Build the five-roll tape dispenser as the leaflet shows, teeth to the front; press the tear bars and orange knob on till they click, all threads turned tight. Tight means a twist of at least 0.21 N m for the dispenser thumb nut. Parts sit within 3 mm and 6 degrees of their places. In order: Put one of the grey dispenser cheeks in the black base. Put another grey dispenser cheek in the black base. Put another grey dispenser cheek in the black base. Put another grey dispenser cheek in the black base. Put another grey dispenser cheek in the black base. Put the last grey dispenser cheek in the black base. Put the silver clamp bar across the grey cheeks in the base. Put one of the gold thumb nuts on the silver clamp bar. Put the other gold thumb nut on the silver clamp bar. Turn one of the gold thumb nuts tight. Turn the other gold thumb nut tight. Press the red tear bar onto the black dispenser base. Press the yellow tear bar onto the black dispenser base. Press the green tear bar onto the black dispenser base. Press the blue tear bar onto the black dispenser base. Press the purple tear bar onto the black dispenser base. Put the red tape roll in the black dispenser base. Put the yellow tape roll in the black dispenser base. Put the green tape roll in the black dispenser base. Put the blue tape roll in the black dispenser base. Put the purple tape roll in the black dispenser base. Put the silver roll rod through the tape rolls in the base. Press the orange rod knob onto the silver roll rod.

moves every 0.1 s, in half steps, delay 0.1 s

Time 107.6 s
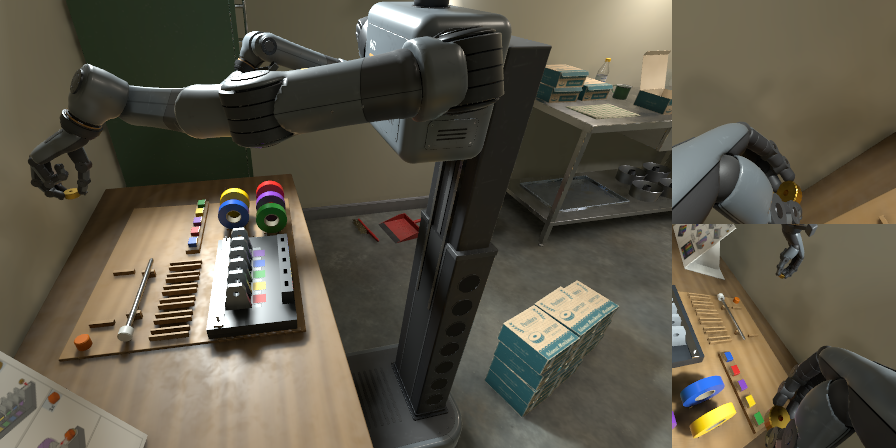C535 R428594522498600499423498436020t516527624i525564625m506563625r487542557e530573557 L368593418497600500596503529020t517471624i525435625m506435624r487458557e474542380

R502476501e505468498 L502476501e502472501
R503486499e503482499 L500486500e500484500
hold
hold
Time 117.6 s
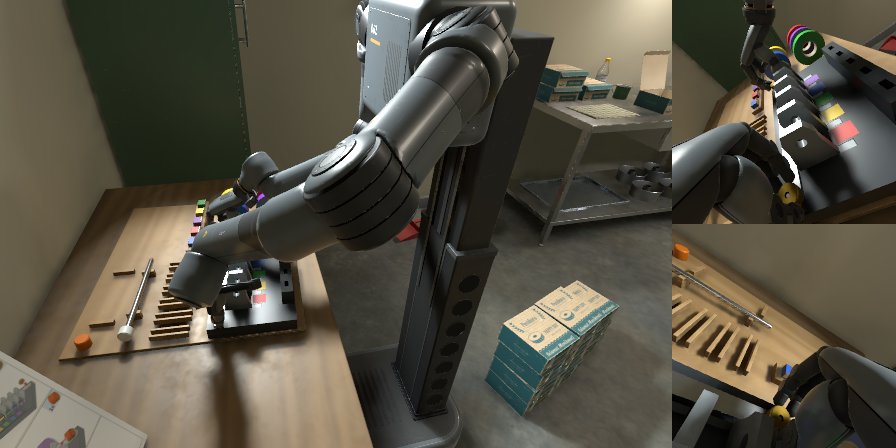C535 R429653459498600501400498506023t516526624i525566624m506565625r486543556e528598507 L440650388499600503538503408023t517474624i525435624m506436625r486457556e507546330

R518458502499496449500t500497500i500503500m500504500r500500501e435496504 L514464479463496485500t500504500i500495500m500494500r500501502
R522456504504482437500t500492500i501509500m500510500r500499505e416492504 L515462476455484477500t500509500i501490501m500490500r500502506
R522460510509464435500t500488499i501514500m500515500r500497506e412490496 L518464479452468474500t500514500i501485500m500486500r500503507
R521462514511440440500t500484500i502517500m500517500r500498507e413484498 L520464486453448472500t500516500i502482500m500483500r500502506
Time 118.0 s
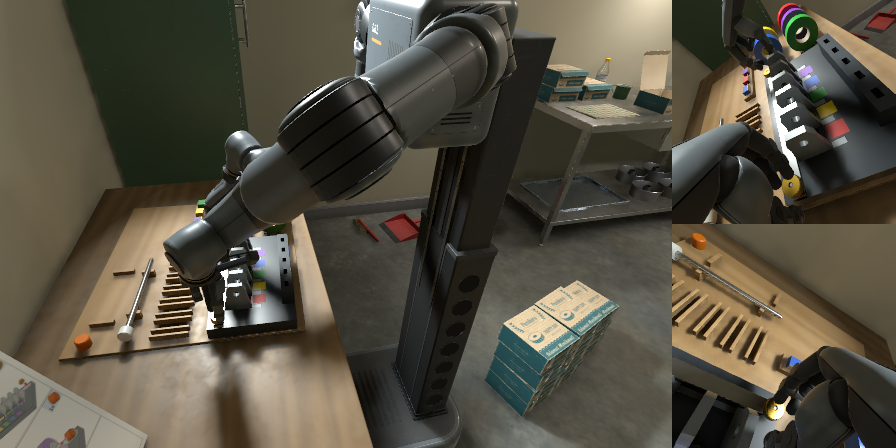C535 R433644459528596502404528502031t516522624i526570624m506569624r486543558e517598509 L443643383510598480542478412032t517477624i526429624m506429625r487458559e500531331

R519466518510422450500t500483500i502518500m500518500r500499505 L522468491459432472500t500518500i502482500m500482500r500500505
R506480524507412475500t500482500i502518500m500518500r500500504 L520480503474424478500t500518500i502482500m500482500r500500503
R495494526499408496500t501482499i501515501m500518500 L515492518488422487500t500518499i502483499m500483500
R487502525494408506500m500513500 L508496524493420491500i501490499r500500501
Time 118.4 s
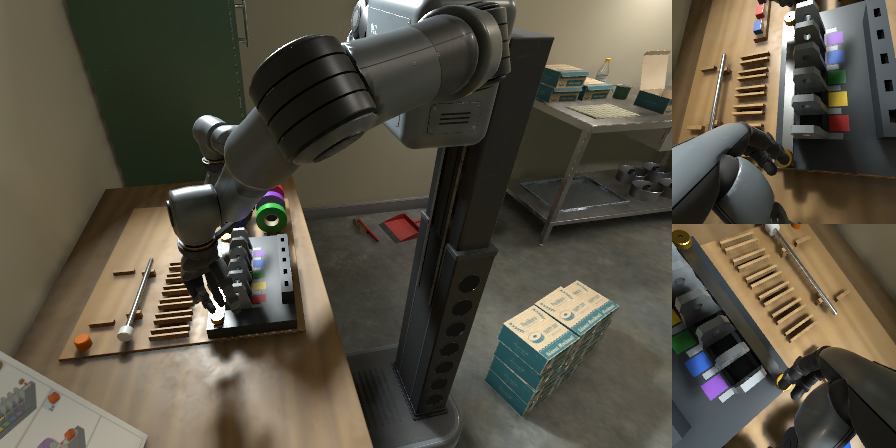C535 R437637463550581531430559460073t516502624i528592625m506591625r487541565e501594511 L448636381542584466567446449075t517498624i528406625m506408625r487460566e495526335

R483504524491410507500i501506499 L506496525497420490500
R478504520490410505500 L502498524499420491500
R474502514490408503500 L496498522501422492500e499510502
R469502508491408501500 L493500519501422492500e499506502
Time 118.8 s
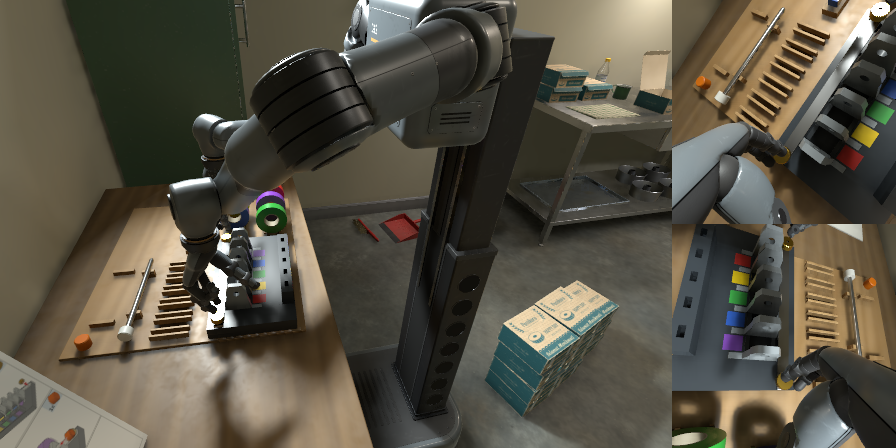C535 R432638469516585550471553420096t517490623i529603624m506604625r487541566e496588521 L450635387560580495580440496096t517510623i529396624m506397625r487460567e494529336

R470502502492410499500 L491498518502420494500e500506500
R469502497492410499500 L491498518501420496500
R471502492492408497500 L488498517501422496500
R471500485496410499500 L486500514503422499500
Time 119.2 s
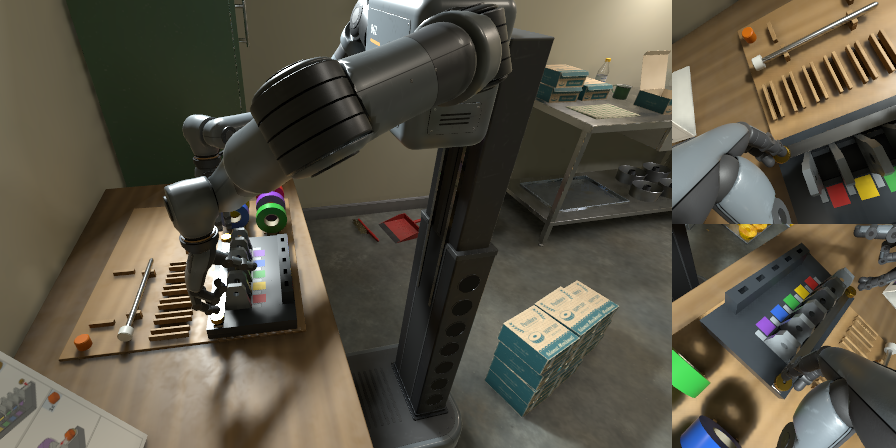C535 R424638469483588544529547417096t517490623i529604624m506604625r487541566e488582525 L448635392555577532566436540096t517510623i529396624m506397625r487460567e495530336

R475500480498410499500 L485500512500422500500e506506496
R479500475500408500500 L484500509500422500500e506504496
R484502473500408500500 L482502508499420502500e503510499
R491504471501410503500 L483508507497420501500e502514501
